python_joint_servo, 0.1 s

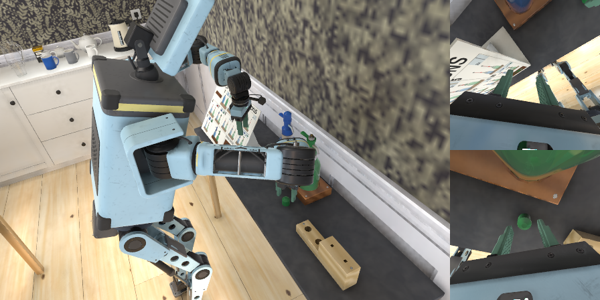R joints 109 37 -123 102 81 -58 38, 454 -208 48, 0 0 -100, 49 -87 0, 51. L joints 119 24 -102 110 93 -80 38, 417 63 221, 1 2 -100, -74 -67 -2, 49. Torso joints 453. Base. Camera -20 -923 941, 26 75 -61, 91 -40 -11
right.servo_j([1.908, 0.648, -2.142, 1.772, 1.410, -1.005, 0.665])
right.gripper.move(0.051)
left.servo_j([2.069, 0.413, -1.780, 1.928, 1.622, -1.398, 0.664])
left.gripper.move(0.049)
torso.move(0.453)
base.move(0.000, 0.000, 0.000)

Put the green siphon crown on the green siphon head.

right.servo_j([1.859, 0.628, -2.145, 1.729, 1.381, -0.976, 0.667])
